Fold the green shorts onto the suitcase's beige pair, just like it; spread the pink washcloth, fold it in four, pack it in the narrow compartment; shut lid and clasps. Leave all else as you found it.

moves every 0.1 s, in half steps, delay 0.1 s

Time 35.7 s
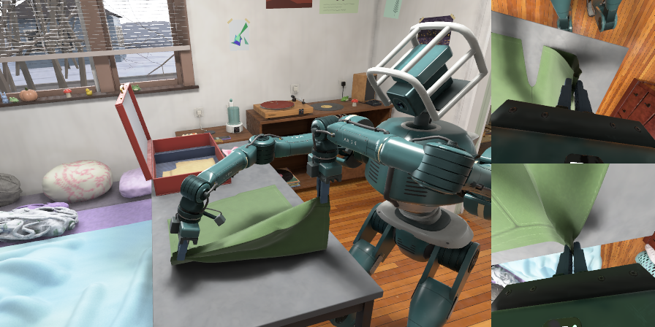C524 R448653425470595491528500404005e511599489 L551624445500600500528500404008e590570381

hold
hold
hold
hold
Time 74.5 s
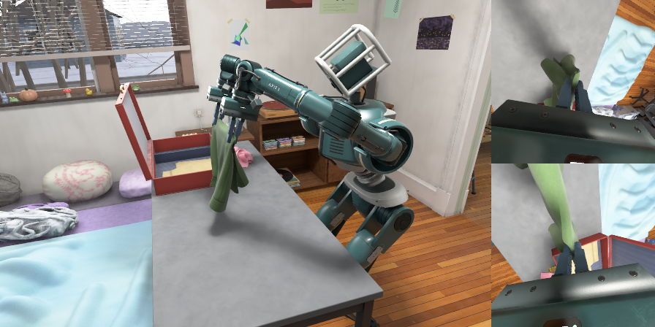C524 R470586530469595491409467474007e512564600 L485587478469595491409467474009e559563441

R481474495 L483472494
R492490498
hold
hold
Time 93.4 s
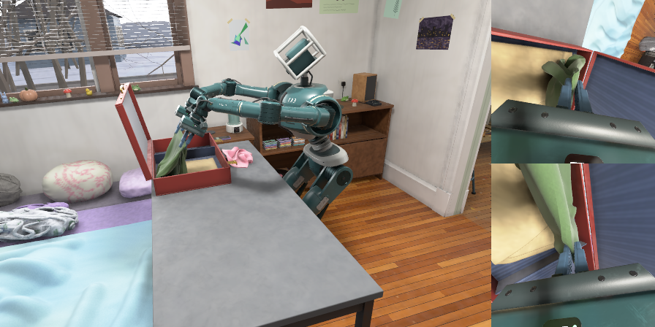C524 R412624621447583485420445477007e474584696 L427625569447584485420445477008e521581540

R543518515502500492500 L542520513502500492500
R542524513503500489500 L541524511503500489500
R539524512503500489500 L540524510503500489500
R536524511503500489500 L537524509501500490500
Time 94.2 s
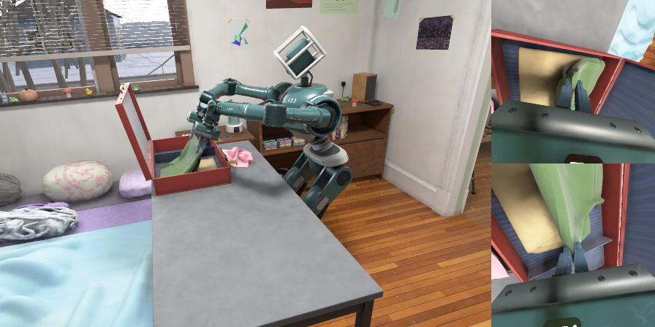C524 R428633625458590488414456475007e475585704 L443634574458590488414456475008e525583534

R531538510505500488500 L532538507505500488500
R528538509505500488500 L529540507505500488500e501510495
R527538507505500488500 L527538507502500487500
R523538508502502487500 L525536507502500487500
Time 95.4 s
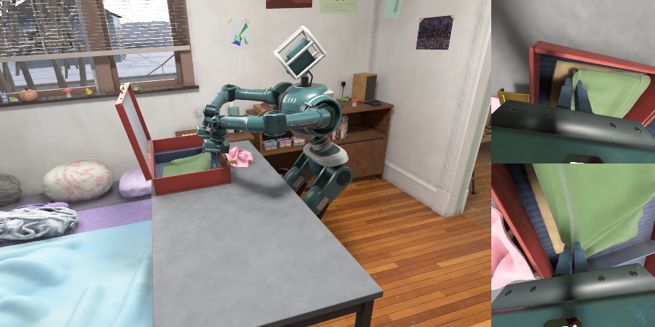C524 R443655630479598494406478473007e474594705 L458656578479598494406478473008e525591532

R506520503503500494500 L505520501
R503512501 L503512501502500496500
L502504499501500497500
hold
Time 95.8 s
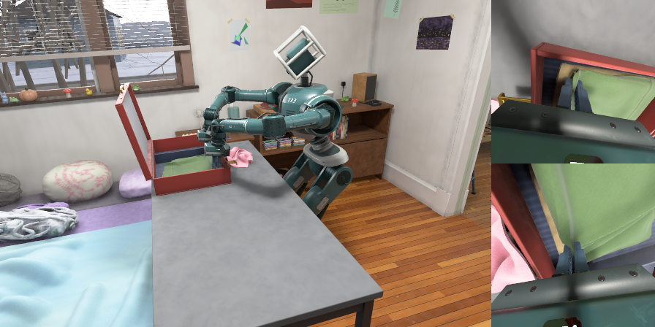C524 R444659630483598495405482473007e474596704 L459660578483598495405482473008e524593532

hold
R500500500
hold
R500500500500500500505 L500502500500500500503
R503500501501500497500 L502502499501500497500
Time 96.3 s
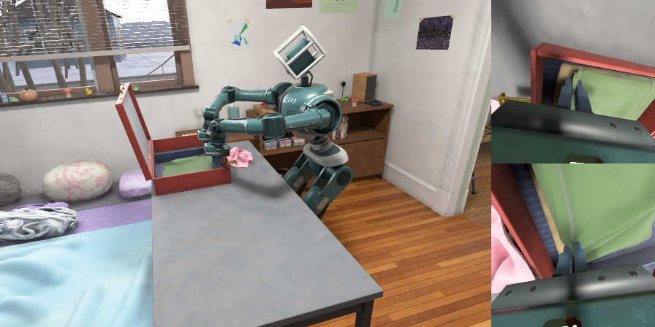C524 R444659630483598495405482473007e474596704 L459660578483598495405482473009e524593532

R504500502501500495516 L504502500501500495511
R504500502501500495500 L505500501501500495500
R504500500501500495513 L504500502501500495513
R507500501501500493500 L504498502501500495500
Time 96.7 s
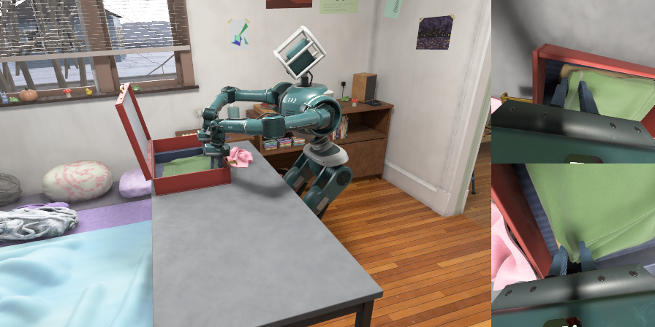C524 R444659631486599496405485473023e474596704 L460660578486599496405485473023e524594533

R507500501501500493500 L505498501501500495500
R505498501501500495500 L506498503501500495500
R505494501501500495500 L506494503501500495500
R506488503502500496500 L508488502501500495500e499488503
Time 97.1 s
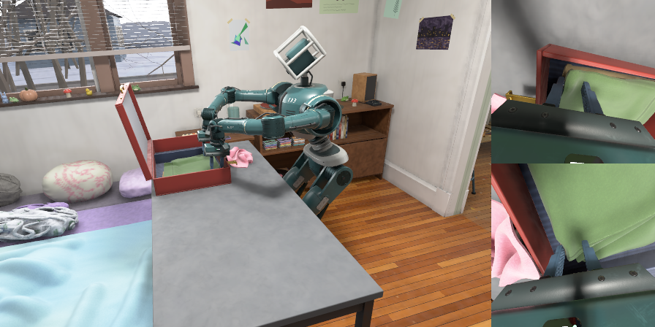C524 R446659631491600497404490472034e473596704 L461660579490600497404490472034e524594533

R506482503502500496500 L507482501501500495500
R508476502501500495500 L508478502
R508472502501500495504 L508474502500500496504
R508468502 L508466502501500495500
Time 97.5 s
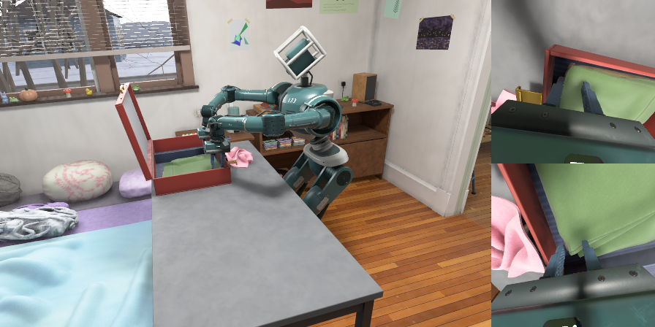C524 R448654631494600498404494472034e474595703 L463656579494600498404493472034e524592533

R508462502501500497507 L509460504501500495505
R511450503501500495500 L513452502501500495500
R512440505501500495503 L513442502500500496503
R514432504501500495500 L513432502500500496500e506464503
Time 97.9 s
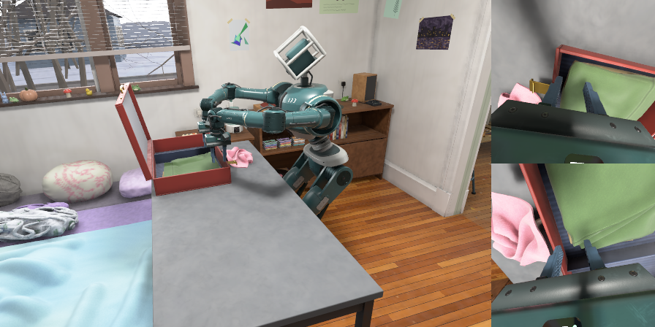C524 R449647632497600499404497472041e474591704 L465648580497600499404497472041e524588533

R513428502501500495500 L512428505501500495500e507462505
R508448502 L509448504
R503478501 L504478500
L500498500
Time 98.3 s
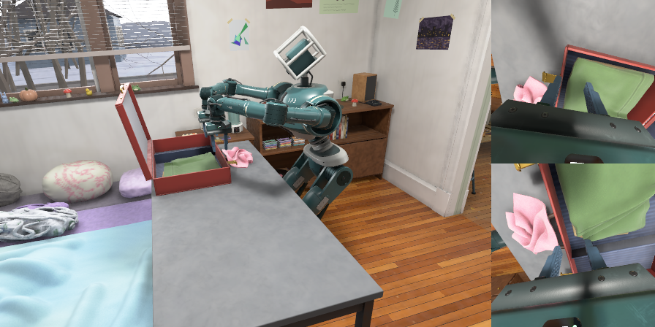C524 R452633632500600500404500472044e475585704 L467634580500600500404500472044e526582534

hold
hold
hold
L522502522500508500500
L542502545500518500500
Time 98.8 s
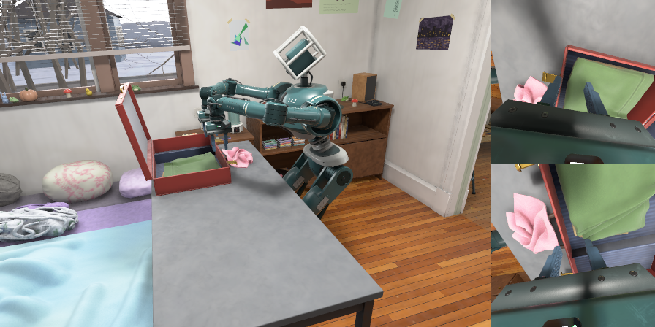C524 R452633632500600500404500472044e475585704 L467634580500600500404500472044e526582534

L550504555500522500500
L546506552500522500500
L542510550500520500500
L539512549500520500500e491496512
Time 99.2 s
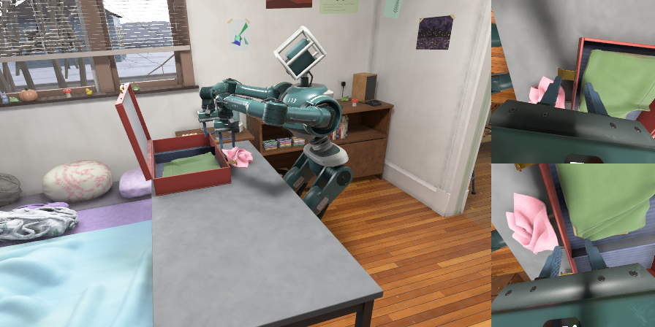C524 R452633632500600500404500472044e475585704 L476635591500600500401500486044e525581534

L534512547500522500500e488496516
L528514546502522499500e487500517
L527522547502520499500
L525530548500518500500
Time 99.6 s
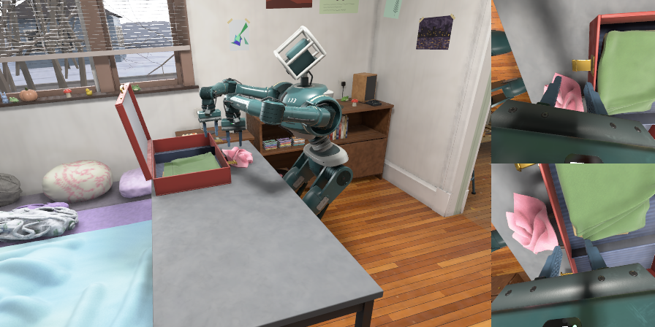C524 R452633632500600500404500472044e475585704 L483637601500600500400500502044e523581538

L522538547500518500500
L519546545500518500500
L516548537500520500500
L511546528500518500500
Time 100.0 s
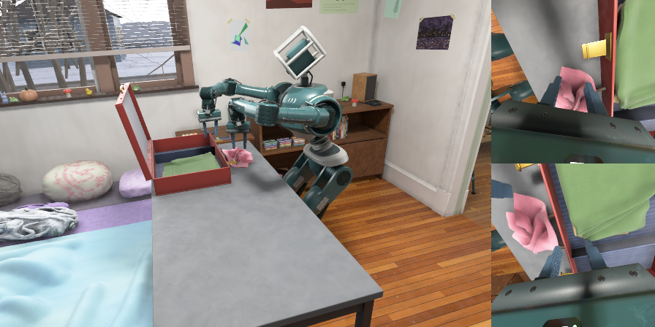C524 R452633632500600500404500472044e475585704 L488645611500600500401500516044e518584543

L504542516502510499500
L502540508
L500536504500500500500
L500534504e496508505
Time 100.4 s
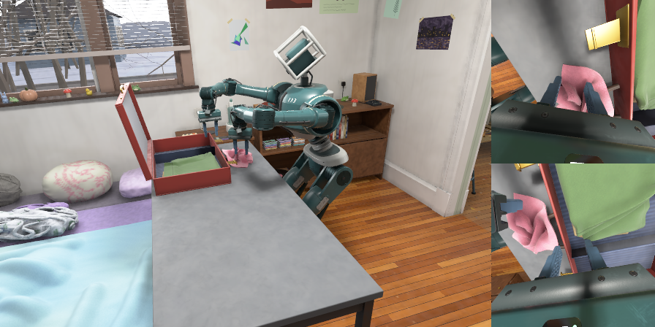C524 R452633632500600500404500472044e475585704 L490655615500600500403500524044e516590546

L499532503
L500530500
L500520500
hold
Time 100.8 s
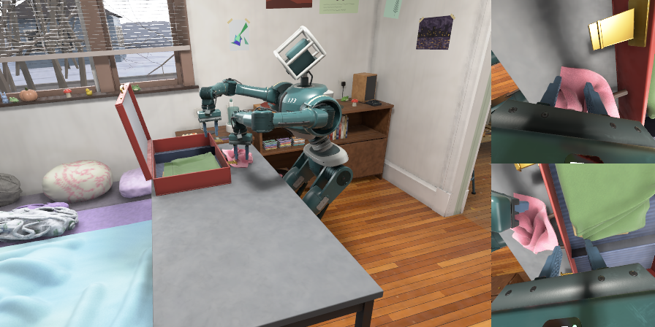C524 R452633632500600500404500472044e475585704 L490662616500600500403500524044e515592547

hold
hold
L500512500
L500524500
L500528500
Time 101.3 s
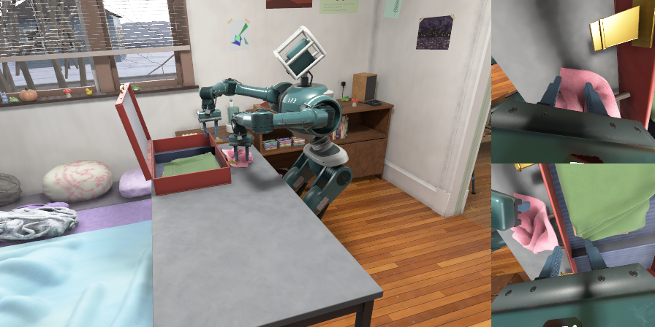C524 R452633632500600500404500472044e475585704 L490664616500600500403500524044e514593547

L500524500
L500520500
L500516500
L501512502
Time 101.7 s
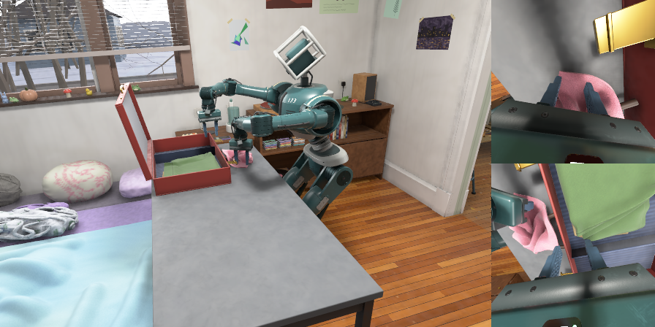C524 R452633632500600500404500472044e475585704 L490668616500600500403500524044e514596547

L501510502
L500508500
hold
hold
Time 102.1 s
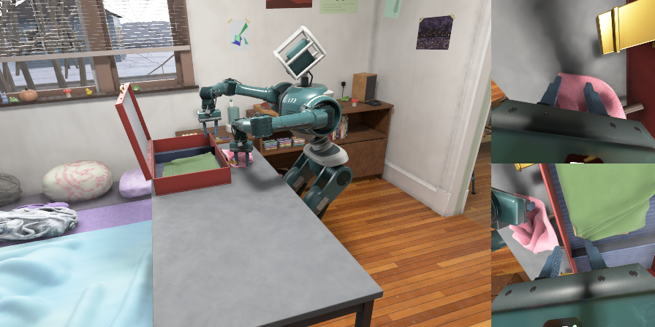C524 R452633632500600500404500472044e475585704 L490671616500600500403500524044e514597548

L502504499500500500493
L503506498500500500490
L503506498500500500490
L505504497500500500490
L506504499
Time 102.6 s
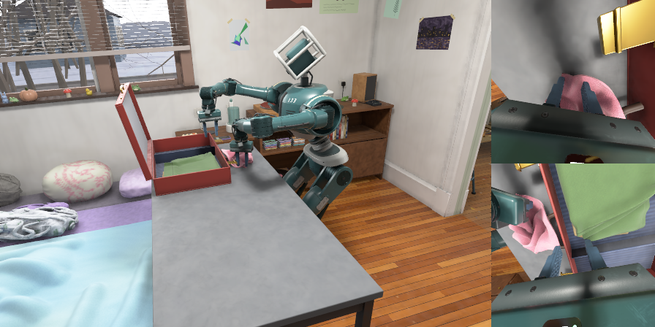C524 R452633632500600500404500472044e475585704 L490671616499600500403500524033e514598547

L506504499499500498495
L506504499
L505504497501500497493
L505506497
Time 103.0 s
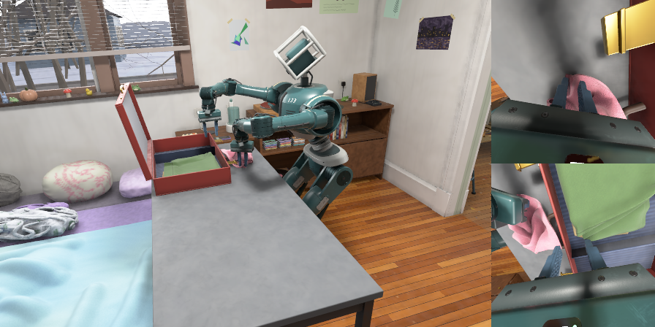C524 R452633632500600500404500472044e475585704 L491671616500600500403500524020e514597547

L505506497500500500493
L508504498500500500493
L510506497
L507506496499500498500
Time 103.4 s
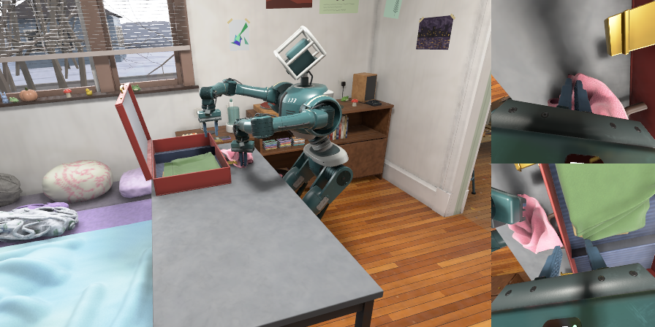C524 R452633632500600500404500472044e475585704 L492671616499600500403499524007e514597546

hold
hold
hold
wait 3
L508490493499504498500
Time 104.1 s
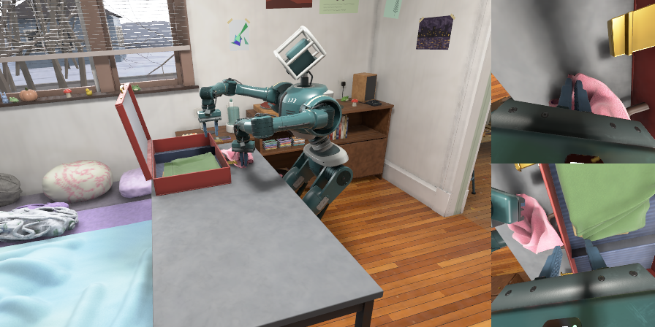C524 R452633632500600500404500472044e475585704 L492671616499600500403499524007e514597546

L514476488499508498500
L516468484500510500500
L514470480500510500500
L515474473500514500500
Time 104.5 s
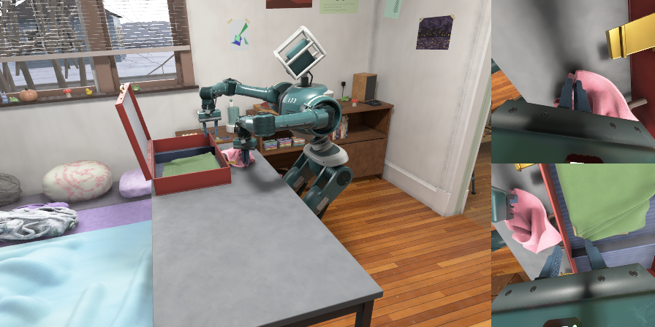C524 R452633632500600500404500472044e475585704 L495666613499600500404499529005e516595544

L515480466499518498490
L516482456500518500500e529482463
L520484450500518500500
L523486443500520500500
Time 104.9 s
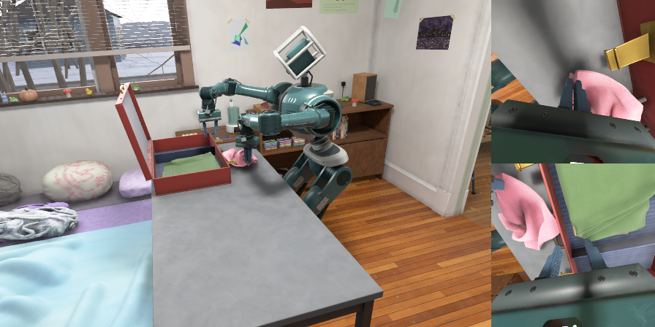C524 R452633632500600500404500472044e475585704 L498661605499600500409499541004e521592537

L524488441499520498500
L522492441499518498500
L522496441499518498500
L518498443500516500500
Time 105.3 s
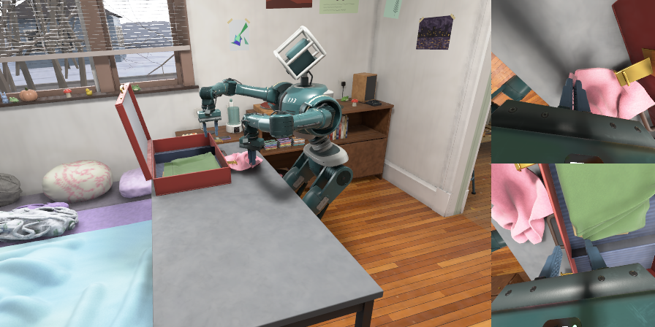C524 R452633632500600500404500472044e475585704 L503659593500600500415500553004e531591526

L518498446500512500500
L516500447500510500500
L511500446500510500500e553498468
L508500445497510499500
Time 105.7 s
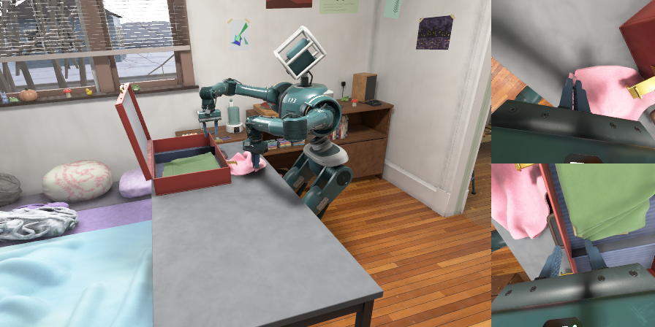C524 R452633632500600500404500472044e475585704 L507659581500600501420500560004e542592517

L508500445497510499500
L507500443500510500500
L504500442500510500500
L501500442500510500500
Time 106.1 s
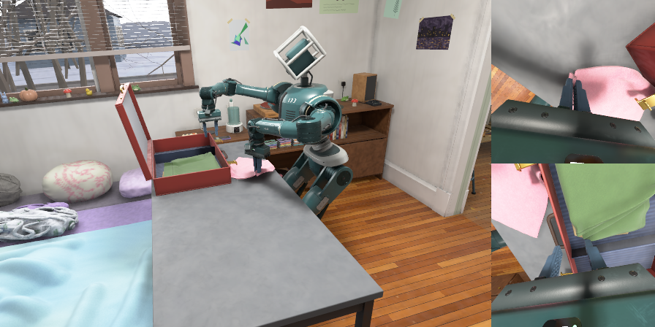C524 R452633632500600500404500472044e475585704 L509659569500600500425500566004e554592512

L502500446500510500500
L502500467
L500500488
hold
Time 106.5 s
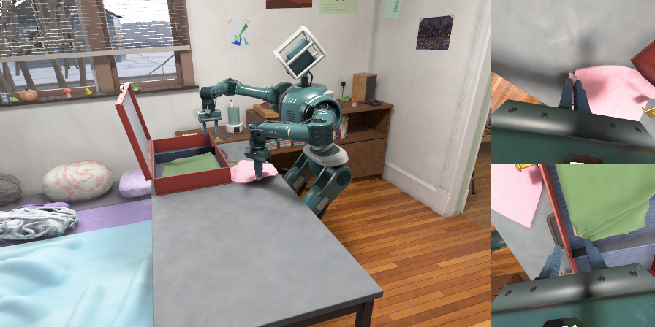C524 R452633632500600500404500472044e475585704 L509659560500600501428500569004e563594508

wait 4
L498500501
hold
hold
hold
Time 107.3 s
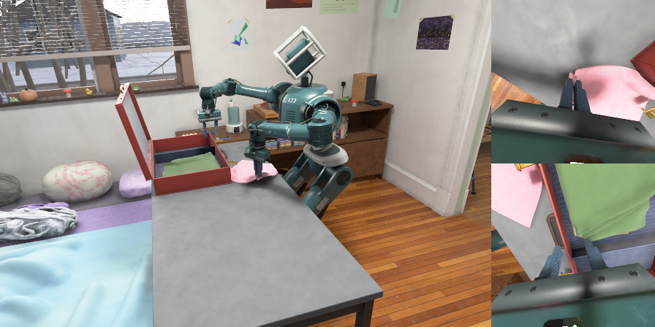C524 R452633632500600500404500472044e475585704 L509659560500600500428500569004e563594508

hold
B500503500
B500508500
B500513500
B500517500
B500521499
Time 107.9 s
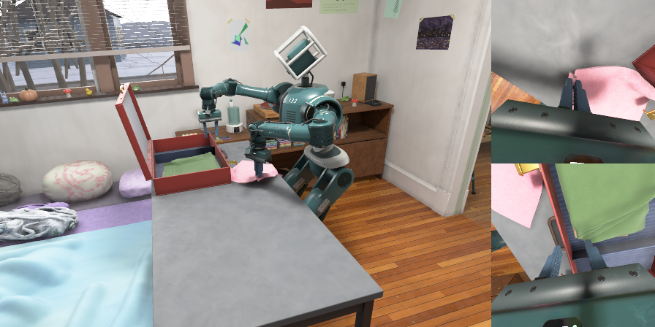C524 R453633630500600500404500472044e476585701 L510659557500600500428500569004e563594506

B500524499
B500528499
B500530500
B500533500
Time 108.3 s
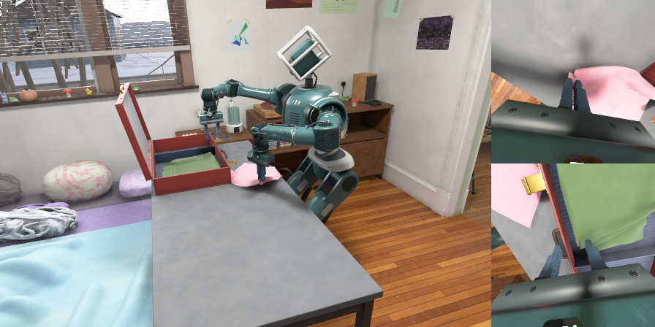C524 R456633620500600500404500472044e479585691 L513659548500600500428500569004e566594496

B500535500
B500537499
B500538499
B500538499
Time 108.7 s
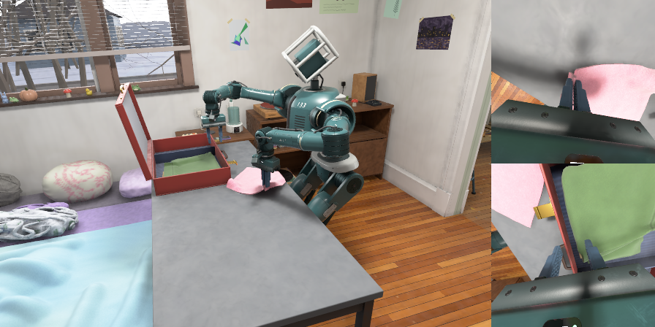C524 R460633606500600500404500472044e483585677 L517659534500600500428500570004e570594482

B501538499
B501538499
B500538500
B500537500
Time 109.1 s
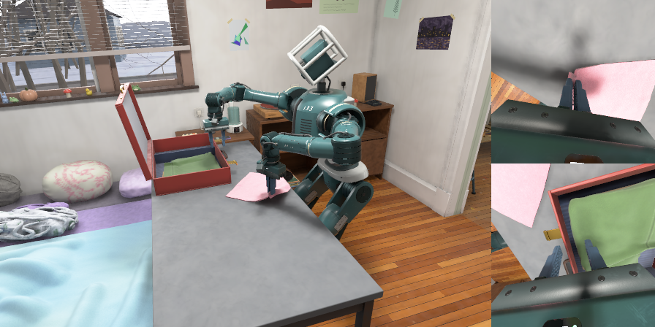C524 R464633591500600500404500473044e487585662 L521659518500600500428500570004e574594466

B500535499
B500532499
B500529500
B500527500
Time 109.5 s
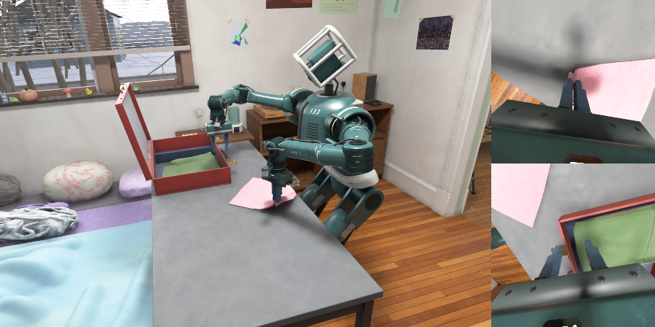C524 R468633576500600500404500473044e492585647 L525659504500600500428500570004e578594452

B500524499
B500520499
B500515500
B500511500
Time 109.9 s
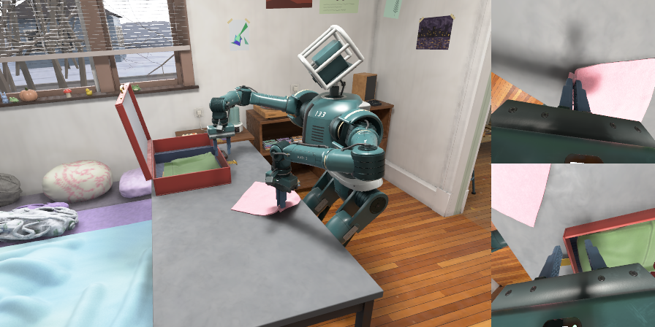C524 R471633566500600500404500473044e495585638 L528659494500600500429500570004e581594442

B500508500
hold
hold
hold
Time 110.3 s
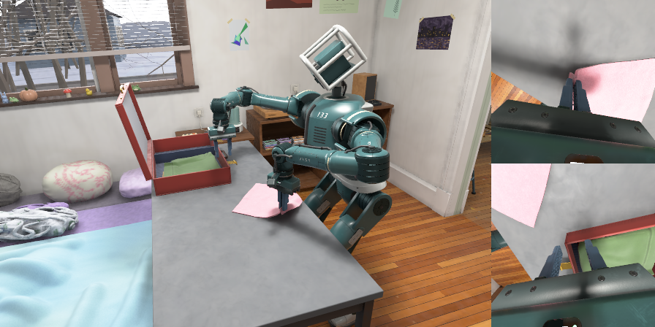C524 R472633563500600500404500473044e496585634 L529659490500600500429500570004e582594438

hold
hold
L489502485
L479504471500502500500
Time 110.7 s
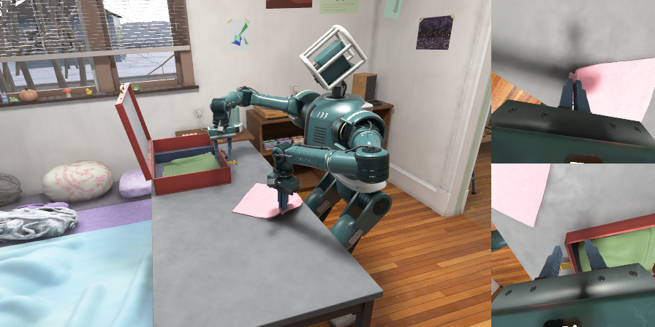C524 R472633563500600500404500473044e496585634 L529659490500600500429500570004e582594438

L473506465
L471508466500502500500
L471508468498504501500
L470506471
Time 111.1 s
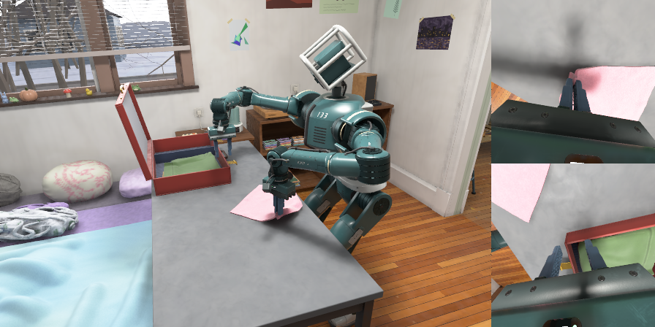C524 R472633563500600500404500473044e496585634 L523660484500600501429500570004e582595438

L467506475
L466508476500504500500
L464508477500508500500
L460508479500510500500
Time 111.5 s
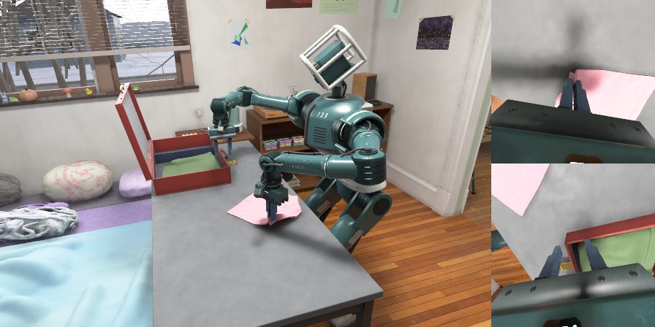C524 R472633563500600500404500473044e496585634 L517662478500600500431500572004e579596439

L460508482500512500500
L458510483500514500500e475494509
L458510483500514500500
L457508481498514501500
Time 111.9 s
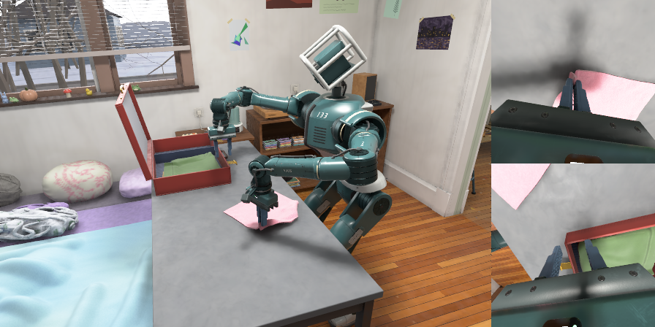C524 R472633563500600500404500473044e496585634 L508664473501600500437500578004e574596441

L460510482498514501500
L463510484501512502500
L465510488501512502500
L465510488500512500500
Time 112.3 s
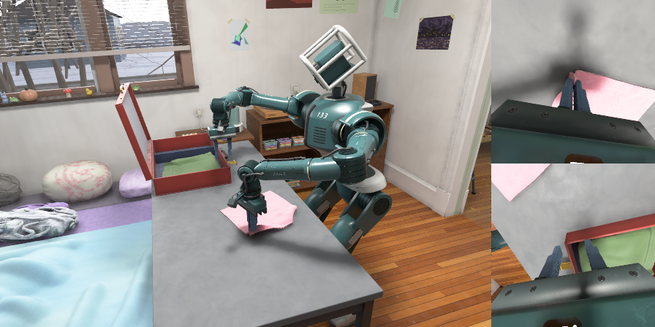C524 R472633563500600500404500473044e496585634 L500666469500600500445500583004e568597443

L468512488500512500500
L471512489500512500500
L473512490498512501500
L476510491498510501500
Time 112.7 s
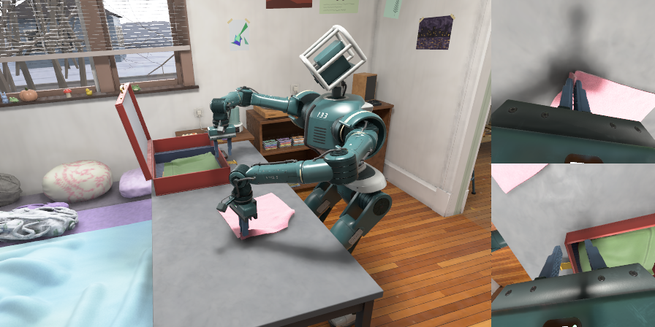C524 R472633563500600500404500473044e496585634 L493668467500600500452500588004e563598446

L485506495
L495502499
hold
hold
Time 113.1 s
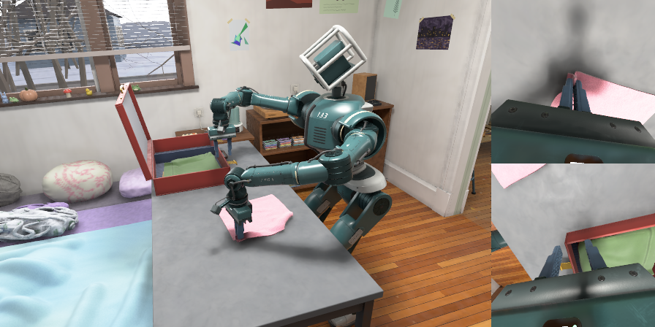C524 R472633563500600500404500473044e496585634 L489670465500600500456500590004e560599447

R501504465497498499500
R503510432492496498500
R504514415491494496500
R503516420491496496500
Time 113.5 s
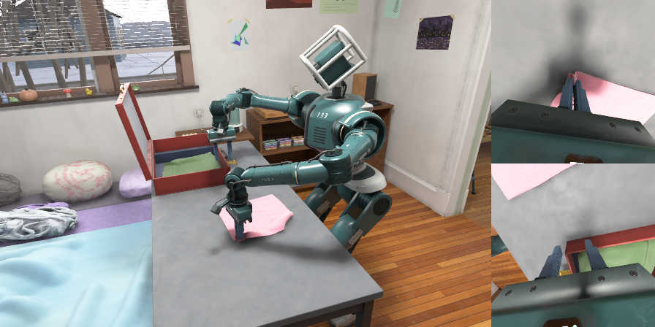C524 R472634554501600497404500471044e495586629 L489670465500600499456500590004e560599447

R503518425490496499500
R502522430490494499500
R501524433490494499500
R501526437491496496500
